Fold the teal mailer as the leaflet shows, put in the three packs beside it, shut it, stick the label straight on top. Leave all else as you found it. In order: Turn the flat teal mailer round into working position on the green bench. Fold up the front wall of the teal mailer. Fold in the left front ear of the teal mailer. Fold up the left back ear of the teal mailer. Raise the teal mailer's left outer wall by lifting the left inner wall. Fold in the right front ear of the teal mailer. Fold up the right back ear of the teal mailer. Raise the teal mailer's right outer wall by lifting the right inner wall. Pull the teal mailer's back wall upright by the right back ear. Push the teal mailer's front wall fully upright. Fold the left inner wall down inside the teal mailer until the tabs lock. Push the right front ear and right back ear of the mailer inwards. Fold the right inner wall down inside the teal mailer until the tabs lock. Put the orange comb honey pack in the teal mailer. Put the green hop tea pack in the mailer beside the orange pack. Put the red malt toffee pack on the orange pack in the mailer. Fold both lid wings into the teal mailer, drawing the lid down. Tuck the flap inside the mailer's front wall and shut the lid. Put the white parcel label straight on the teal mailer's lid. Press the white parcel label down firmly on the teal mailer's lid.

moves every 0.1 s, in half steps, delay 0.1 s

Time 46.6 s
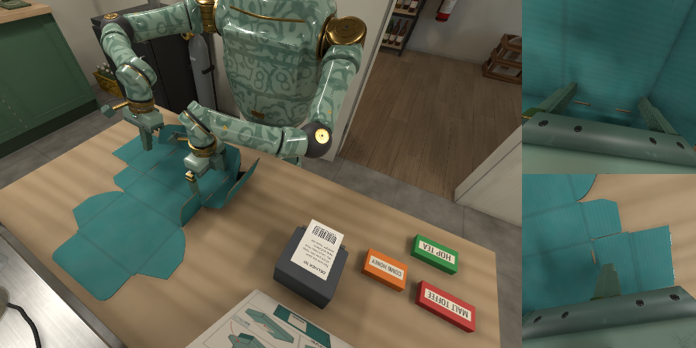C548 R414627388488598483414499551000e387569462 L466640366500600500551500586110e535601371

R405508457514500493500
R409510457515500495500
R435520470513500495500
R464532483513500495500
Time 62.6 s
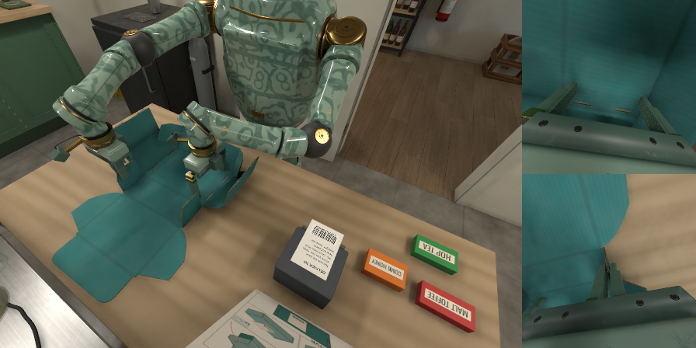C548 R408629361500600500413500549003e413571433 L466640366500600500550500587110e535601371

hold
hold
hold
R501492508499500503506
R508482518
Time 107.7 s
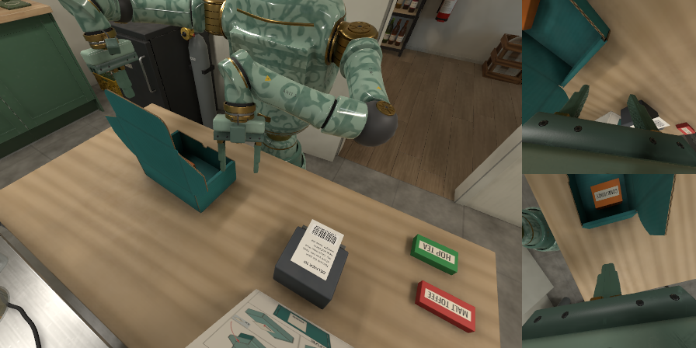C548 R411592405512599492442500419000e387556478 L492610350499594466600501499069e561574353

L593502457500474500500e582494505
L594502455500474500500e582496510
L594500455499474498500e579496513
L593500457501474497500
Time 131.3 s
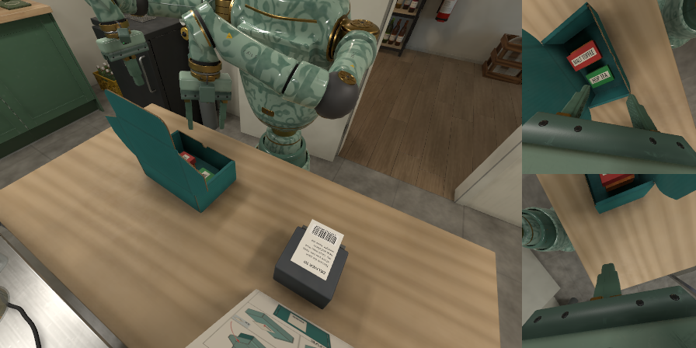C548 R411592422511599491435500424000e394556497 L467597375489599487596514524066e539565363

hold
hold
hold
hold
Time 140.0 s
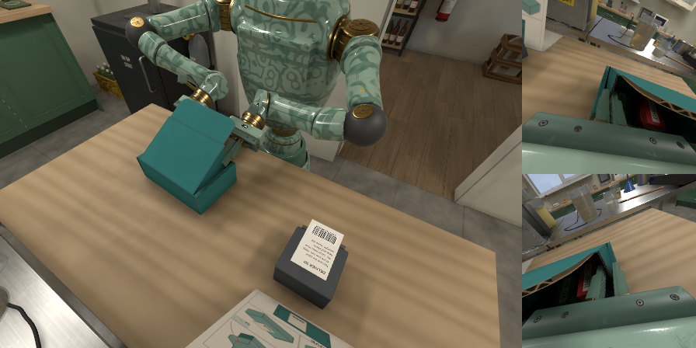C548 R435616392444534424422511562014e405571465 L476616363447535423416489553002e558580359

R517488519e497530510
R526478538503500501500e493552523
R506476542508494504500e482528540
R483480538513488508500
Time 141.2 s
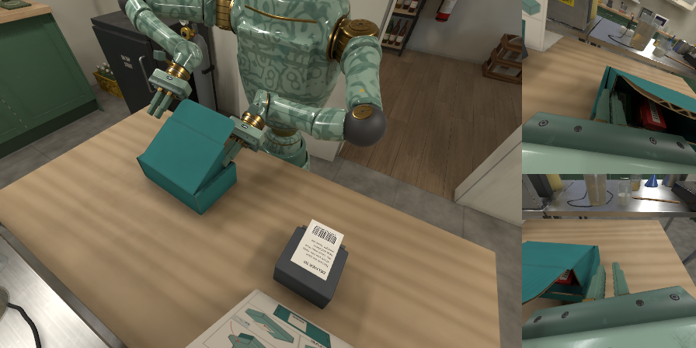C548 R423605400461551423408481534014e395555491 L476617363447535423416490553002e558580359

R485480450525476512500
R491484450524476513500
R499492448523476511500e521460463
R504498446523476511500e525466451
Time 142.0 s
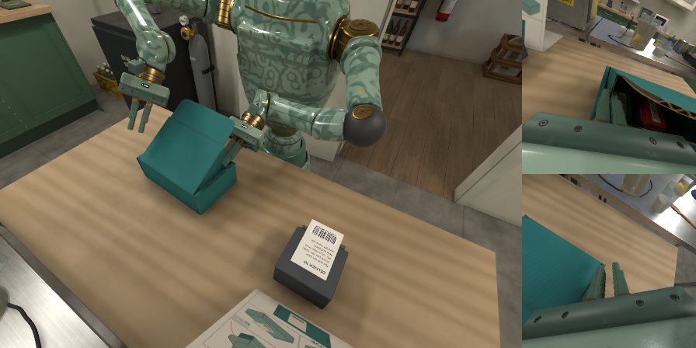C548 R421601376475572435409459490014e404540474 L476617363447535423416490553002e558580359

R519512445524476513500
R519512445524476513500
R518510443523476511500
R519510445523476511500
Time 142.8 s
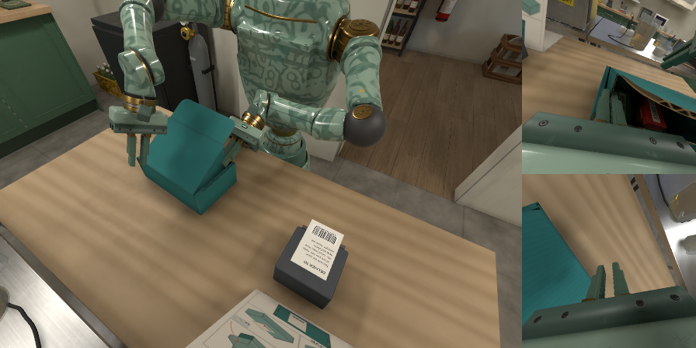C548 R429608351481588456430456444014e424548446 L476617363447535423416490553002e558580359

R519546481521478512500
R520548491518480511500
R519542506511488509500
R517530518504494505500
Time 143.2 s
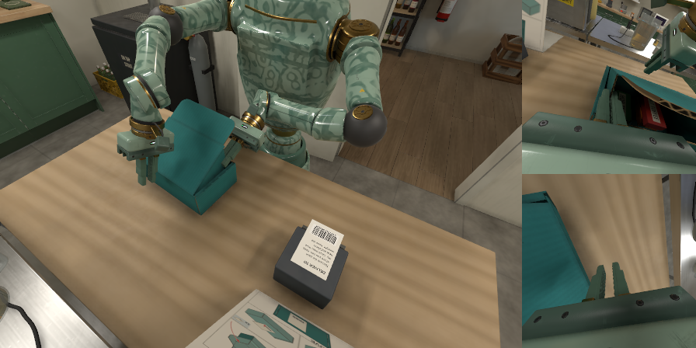C548 R433618346480592468444462426014e437558436 L476617363447535423416490553002e558580359

R510514516
hold
hold
hold
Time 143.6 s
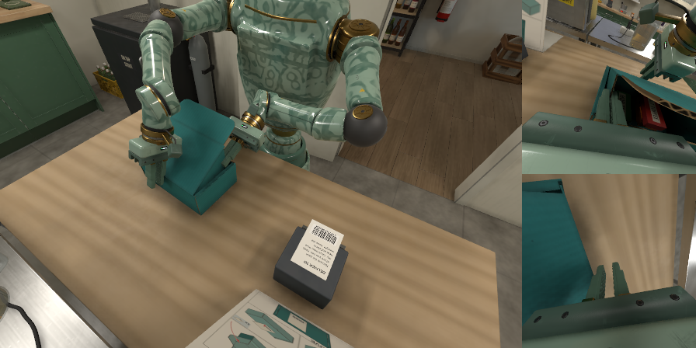C548 R436622349478593469447462424014e435558436 L476617363447535423416490553002e558580359

R501500502
L501498502498500501512
R503500501
R504500501 L502498506502500499500
R506500500 L513488519510502492500
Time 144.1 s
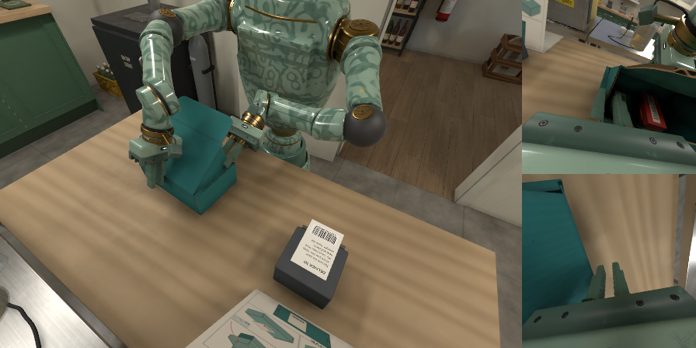C548 R436622349478593469447462424014e435559436 L476616363447534422416490553014e558580359

R506498500 L523478536518504483500e507480495
R504498501 L516470554523504480500e487474498
L503462564524504479500e463468502
L491456571524504479500e441454506
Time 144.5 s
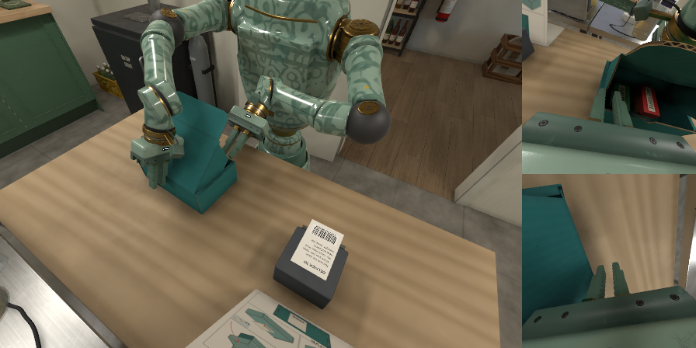C548 R437622349478593469447462424014e436559436 L480613368449546427416492554014e558577359

L482450572522504478500
L477444567522504478500
L472436560523504480500
L470430553523504480500
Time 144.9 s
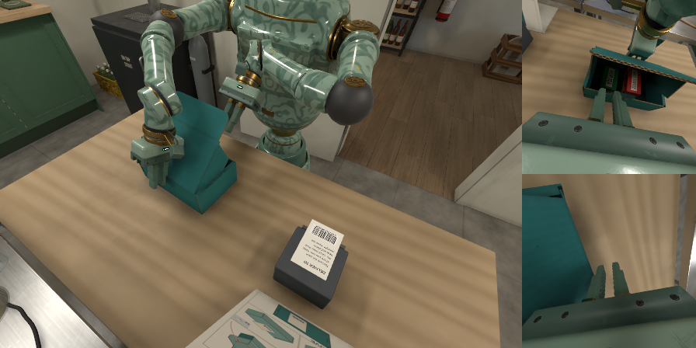C548 R437622349479593469447463424014e436559436 L476602384457567440417497555014e544564361

L471430544523504480500
L474436522516502486500e479452518
L477446502508502493500e489476510
L487470494503502497500
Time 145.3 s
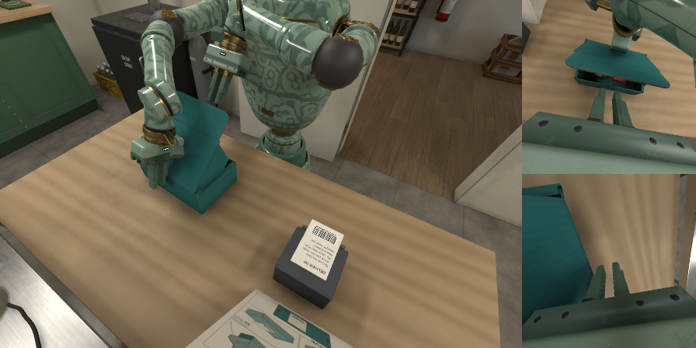C548 R437622349479593469447463424014e436559436 L470587393466581452418500557014e536549366

L495490498
hold
hold
L492496488
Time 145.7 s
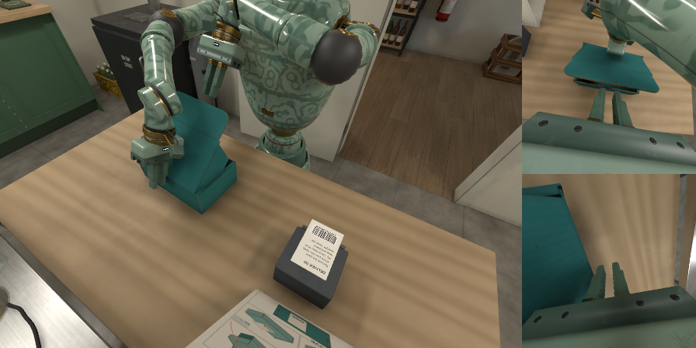C548 R437622349479593469447462424014e436559436 L468584392467582453418500558014e535547367

L485492475
L486498477
L490508484
L493516492
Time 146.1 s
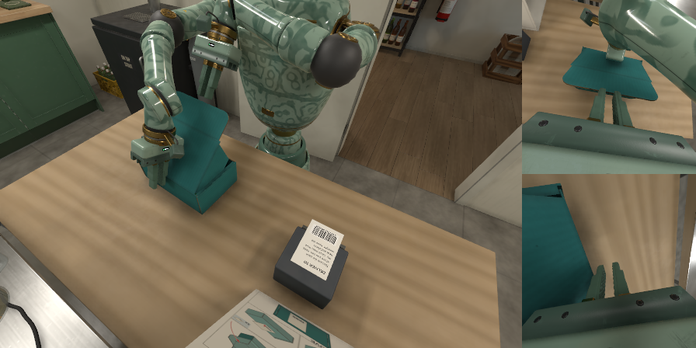C548 R437622349479593469447462424014e436559436 L465583388467582453418500558014e536549366

L497520497
L501524502
L504532505e499528496
L506534506e496528499
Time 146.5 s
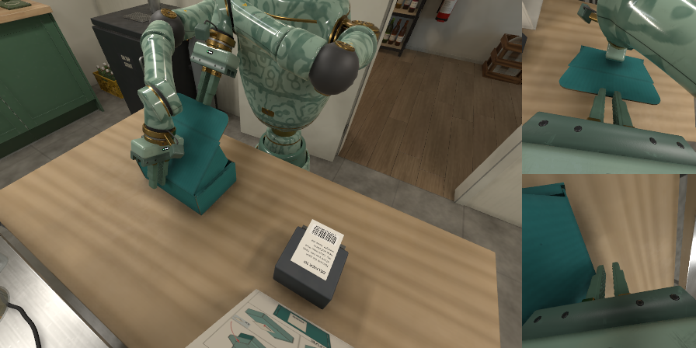C548 R437622349478593469447462424014e436559436 L465587388467582453418500558014e535553366

L506538506
L504540505
L501538502
L499526496
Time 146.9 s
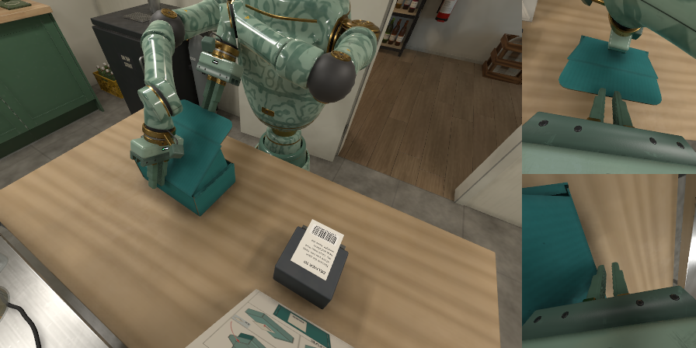C548 R437622348478592469447462424012e436559436 L467594390467582453418500558014e535557365

hold
hold
L495506491
L495508491
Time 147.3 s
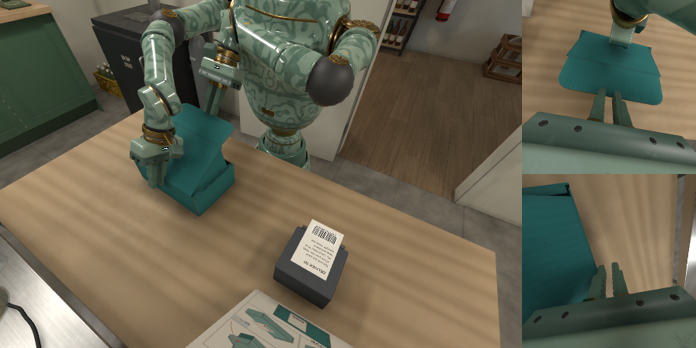C548 R436622348478592468447461424012e436559436 L467596391467582454418500558014e535559365

L494522489
L492536488
L490544484
L490542482e502550499
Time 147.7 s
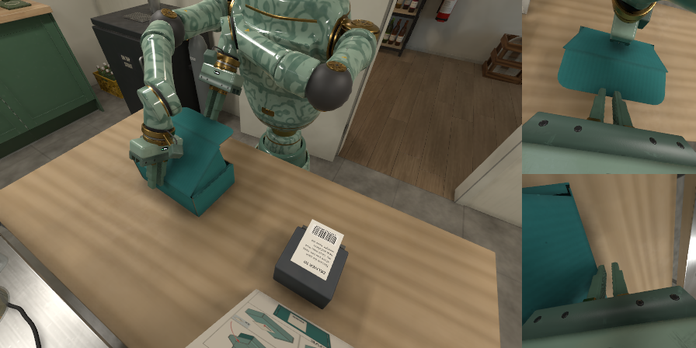C548 R436622348478592468447461424012e436559436 L467601390468582454418500558014e535561365

L490536482e503548501
L487532481e504542501
L486528477e506538500
L485524474e505536502
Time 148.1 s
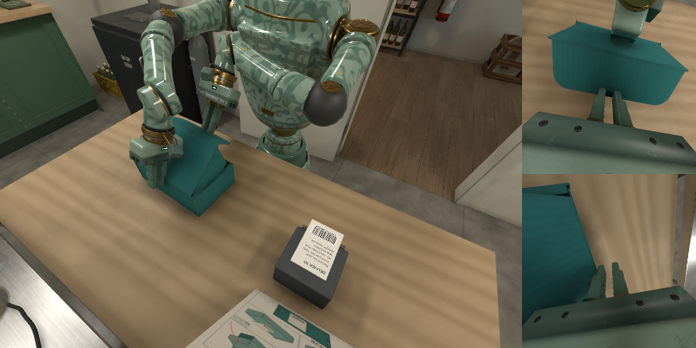C548 R436622348478592469447462424013e436558436 L464609387467582453418500558014e535571365

L481520470
L481514470
L489506481
hold
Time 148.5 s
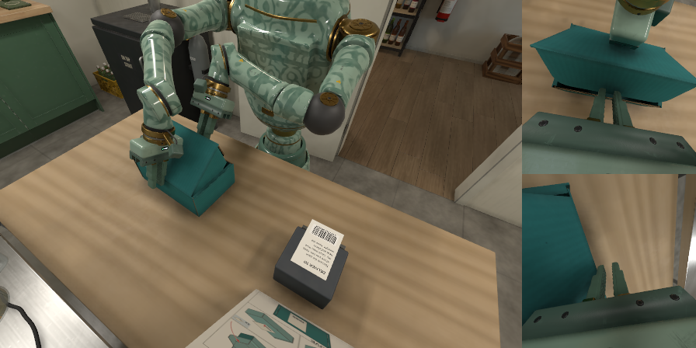C548 R436622349478592469447462424013e436558436 L460613381467582453418500558014e536577366

L499500498
hold
hold
R504500501495500504500 L503504501
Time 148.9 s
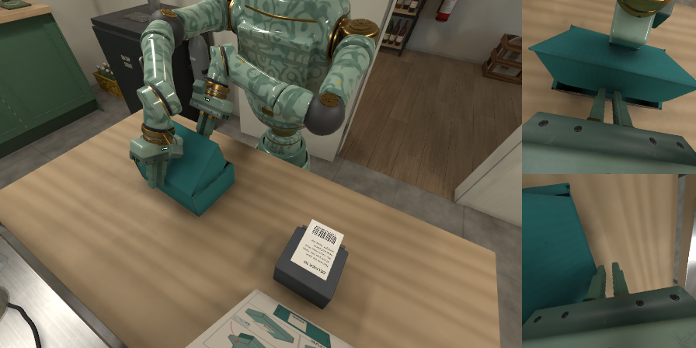C548 R436622349478592469447462424013e436559436 L460613381467582453418500558014e536578366

R504498499488500508500e490480508 L503508503
R502498499485500512500 L504508505
R501496497483498512500 L504506505
R502496499481498513500 L504504505500498500500
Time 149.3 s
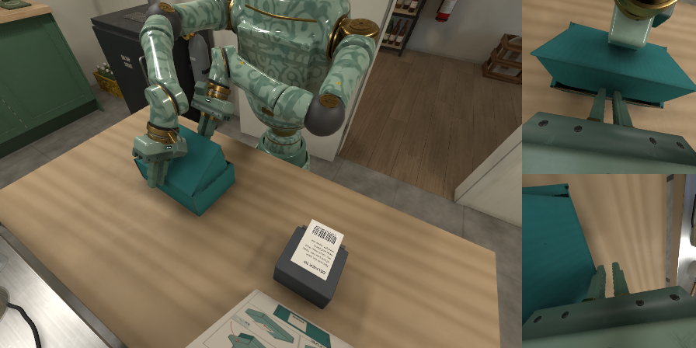C548 R436621348472588461450452428014e434555437 L461614382467582453418500558014e536578366

R500494500481500513500 L504504505
R500496500481500513500 L505504507
R499496498481500513500 L507504508
R502498499
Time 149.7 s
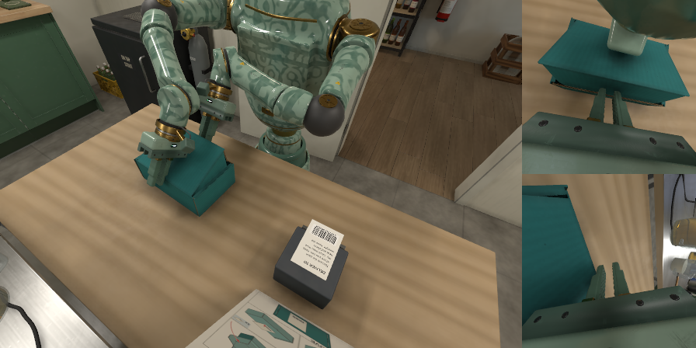C548 R436620348465579450454439435014e432552439 L462615383468582453418500557014e536578366

hold
hold
R500500500495500504500 L525490506495504498511
R500498500493500505500 L549480508489510493500
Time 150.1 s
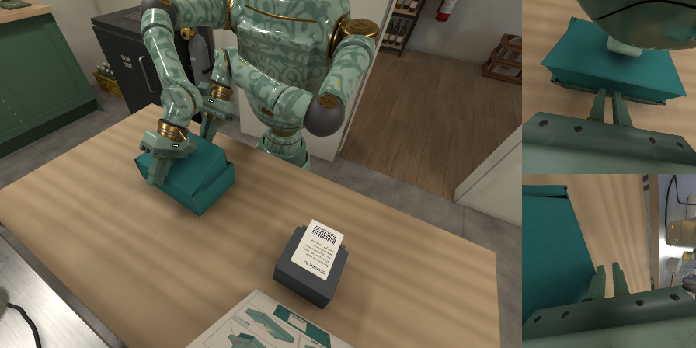C548 R436620348464577448456436437014e432551440 L463615383468582453418501557014e536578366

R500498500494500506500 L561478487483514487500
R500500500494500506500 L562484464477516483500
R500500500493498505500 L562486453475518483500e555490481
R500500500491498505500 L563486451475518483500e560498484
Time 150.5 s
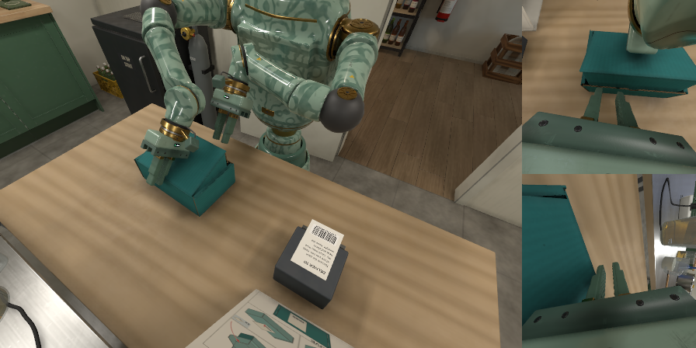C548 R436619348461574445458433440014e432550440 L475611379469577445426517565025e544573362

R500500500490500508500 L563486451475516483500e564498484
R501498502487500511500 L561490451475516483500
R500496500483500512500e492510503 L561494451474518481500
R500496500480500515500 L561498451474518481500
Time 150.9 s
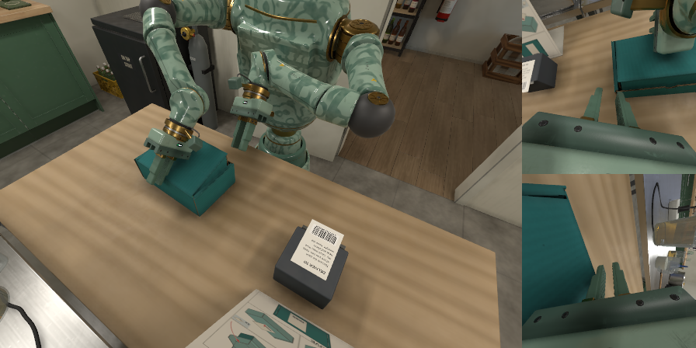C548 R436619348458567439461426445014e432550440 L489609369470570435438538569025e558573358

R503496501480498515500 L559502450475516483500
R503494501480498515500 L555504445475516483500
R501496502483500512500 L551504440475518483500
R501498502485500512500e494522500 L547504435475518483500
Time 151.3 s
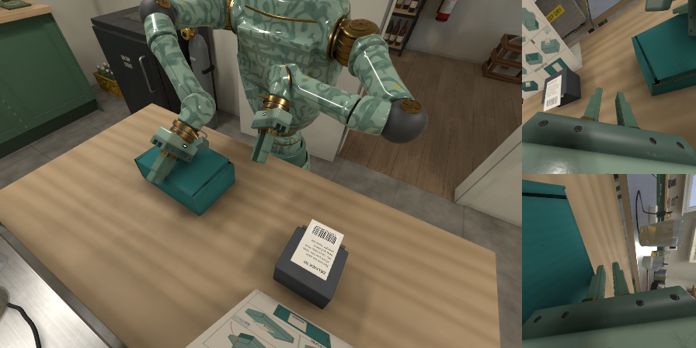C548 R436618348452554431469416456014e431552440 L502609357470561427454558567025e576576358

R503498501485498512500 L549504434475518483500
R503498501487498511500e492528501 L554504437475518483500
R501496502487500511500 L563502442476518485500
R501496502486500509500 L571504448475518483500
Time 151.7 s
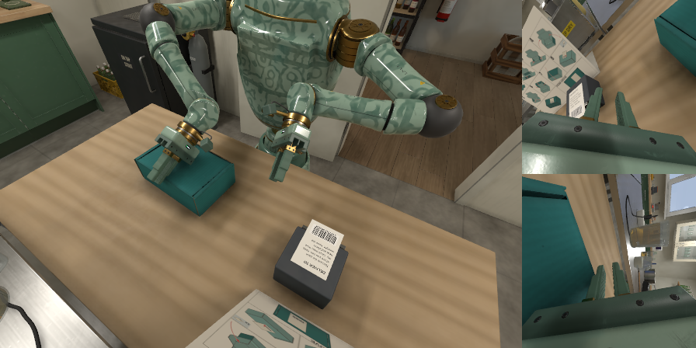C548 R437617348448544426475410464014e429556440 L513610343466551421471574560025e597576363

R501502502490500508500 L575504455475518483500
R500506500 L576504463475518483500
L576504474475518483500
L572504481475518483500
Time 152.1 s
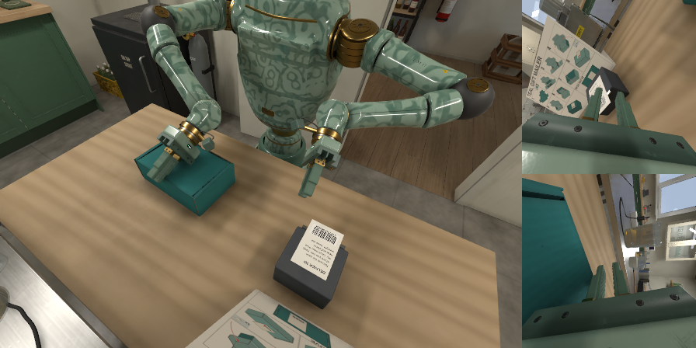C548 R437616348447539424478408468014e429558440 L530611334461541417489587548025e618572375

L562512478476518485500
L553520469476520485500
L542530469475518483500
L532536476478516484500
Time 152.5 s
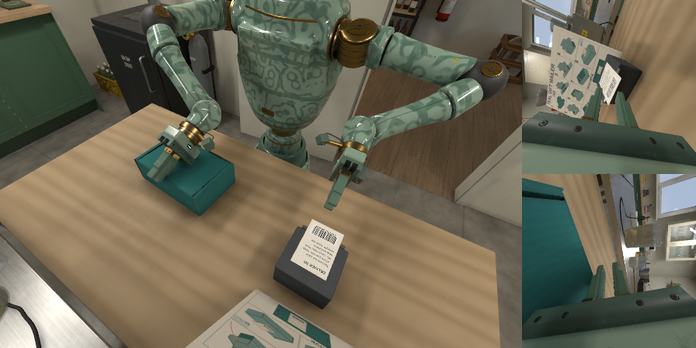C548 R437616348447539425478408468014e429558440 L543615328454530417506595531025e631567387

L517524488486510490500
hold
hold
hold
hold
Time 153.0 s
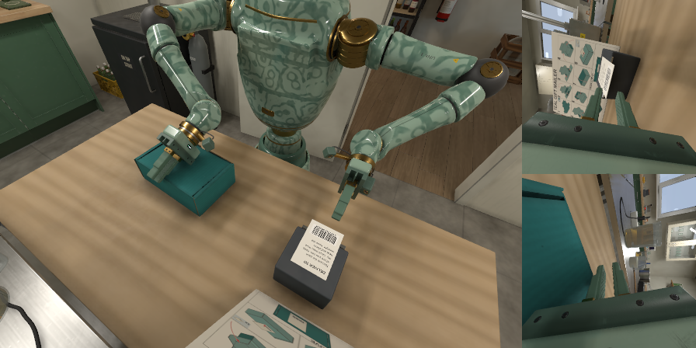C548 R437616348447539425478408468014e429558440 L546619326450526417514597522025e632567389

hold
hold
L497500499
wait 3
R498496501509500495486 L487502481
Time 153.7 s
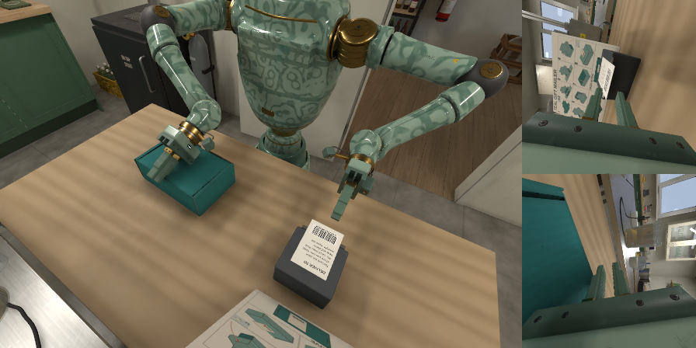C548 R437616348447539425478408468014e429557440 L546619326450526417514597522025e632567389

R498486501519500487500 L473506465
R500476500522500484500 L472506463
R505476507526500483500 L481502470
R506478513526502483500e504464505 L490500484
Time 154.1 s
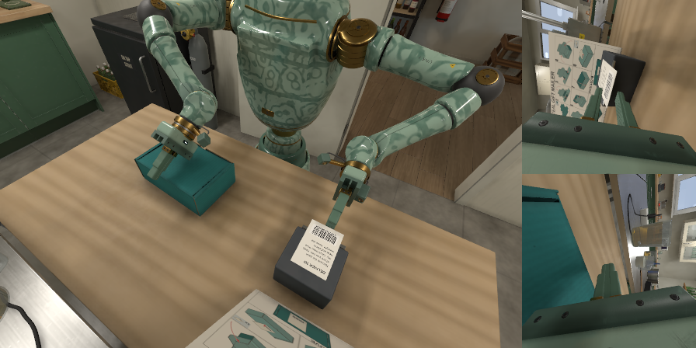C548 R437614348451552430470415457000e428553442 L542620320450526417514597522025e628570384

R509482514525502481500 L497500497
R512484515527500480500 L500500500
R512484515526500483500
R508492512516500490500
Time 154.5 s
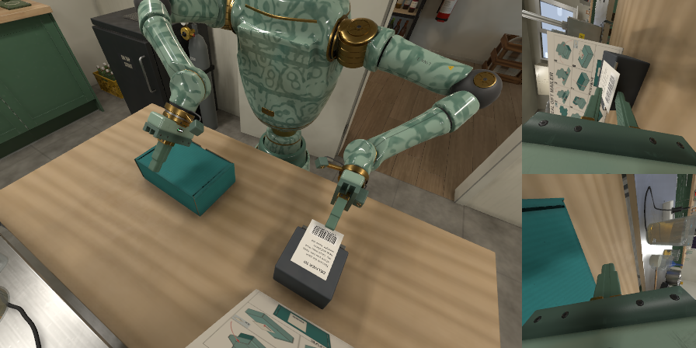C548 R439609351460571443459430442000e428546443 L540620317450526417514597522025e627570383

hold
hold
R498498501
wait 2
L503500501
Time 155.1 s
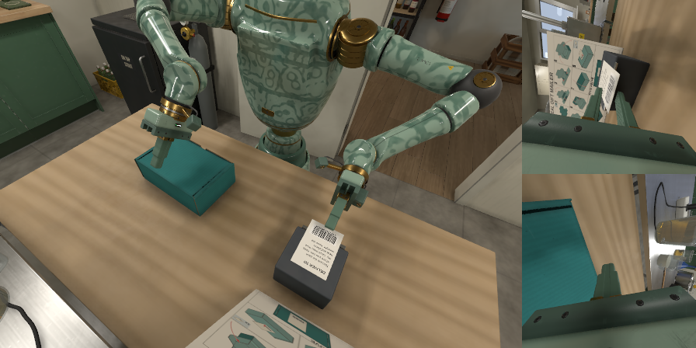C548 R439608352463577448456436437000e428545443 L540620317450526417514597522025e627570383

R500500500 L503500503
hold
hold
hold
R499496509510500492500 L500498500500502500475
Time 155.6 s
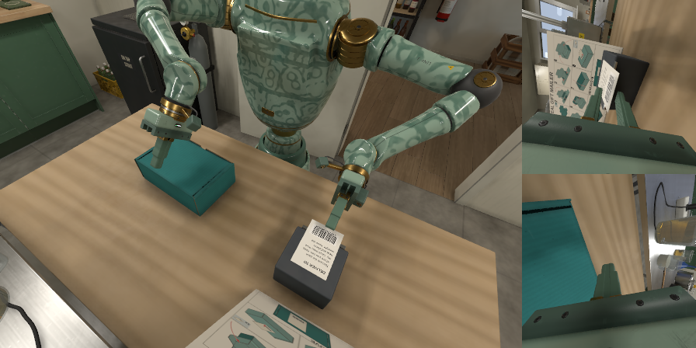C548 R439608352463577448456436437000e428545443 L541621318450526417514597522025e627570383

R498492518520500485500
R499492522523500481500
R499492522526500483500 L501504502
R499494522526500483500
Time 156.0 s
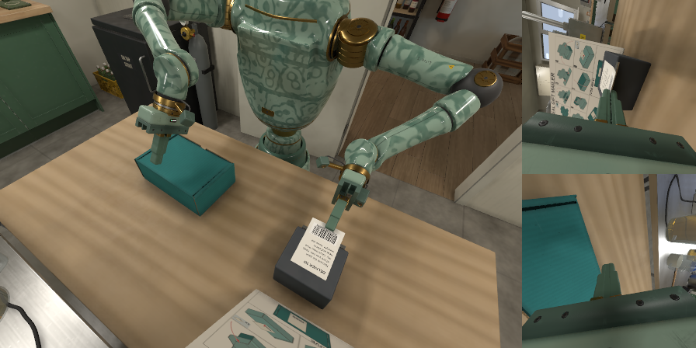C548 R439607355470585457451447430000e427545444 L540620317450525417513597521000e627570383

R499492522526500483500 L501504502
R498492520524500483500 L501488502
R500492519522500484500 L500470500
R500494513514500491500 L500452500
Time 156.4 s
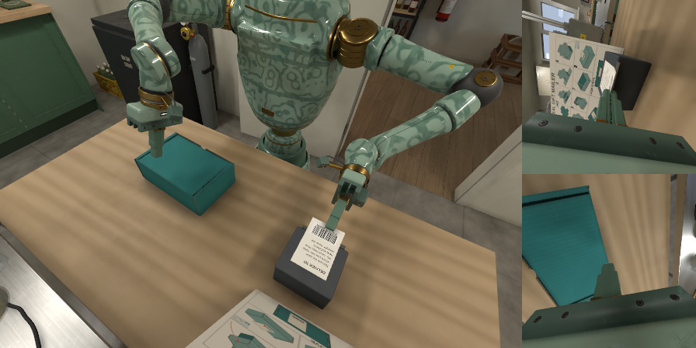C548 R439605359482595474446468422000e428546443 L540619317450526418514597522000e627570383

L499446503
L496446506
R501500502500502500500 L487448513
L460466531
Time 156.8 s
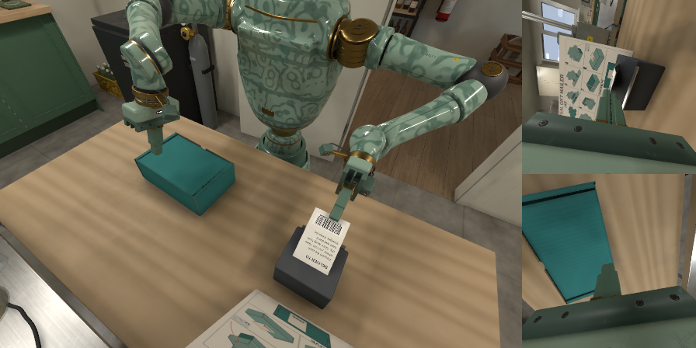C548 R439605361486597480445476420000e429547442 L540608318450526418514596522000e630567386

L433484546
L420496555500502500500
L415498559e437522441
R500498500 L415498561498502501500e423522438
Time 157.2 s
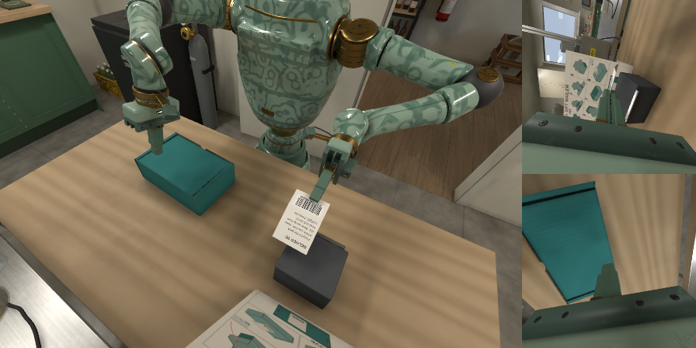C548 R439605361486597480444476421000e429547442 L528604327449526418514596522000e624570380

L415498561498502501500
L415500559
L415498559500502500500
L417498560e391536461
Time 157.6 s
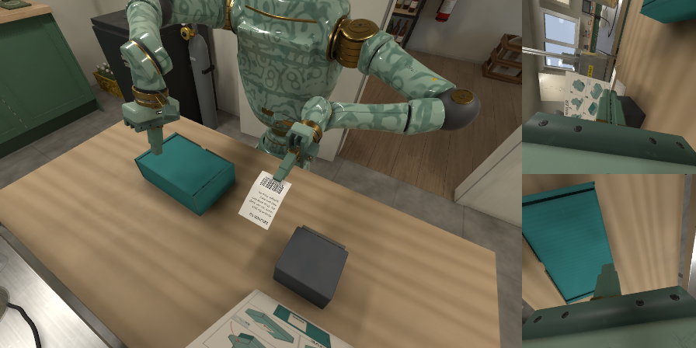C548 R439605361486597480444476421000e429547442 L509604340448526418514597522000e606576367

L417498560500502500500e386536470
L415500559e383542481
L415500559500502500500e384546494
L417498558e387544505
